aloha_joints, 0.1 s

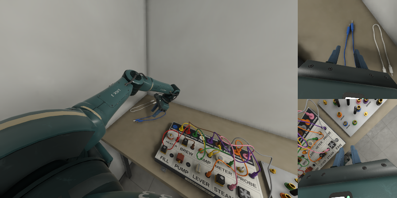R joints 115 61 -112 139 -97 83 -79, 350 -229 187, 24 -10 -97, -40 -92 -1, 22. L joints 92 27 -126 52 -79 95 161, 515 365 69, -41 39 -83, 66 75 4, 43. Torso joints 444. Base. Head 40 34. Camera 97 57 540, 63 53 -56, 64 -76 0
[1.600, 0.464, -2.207, 0.900, -1.377, 1.665, 2.806, 0.39, 2.001, 1.059, -1.955, 2.426, -1.699, 1.454, -1.378, 0.20, 0.444, 0.000, 0.000, 0.000, 0.700, 0.600]

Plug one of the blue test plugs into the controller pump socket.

[1.650, 0.511, -2.303, 1.148, -1.520, 1.714, 2.782, 0.39, 2.001, 1.058, -1.956, 2.426, -1.700, 1.454, -1.377, 0.20, 0.444, 0.000, 0.000, 0.000, 0.700, 0.600]
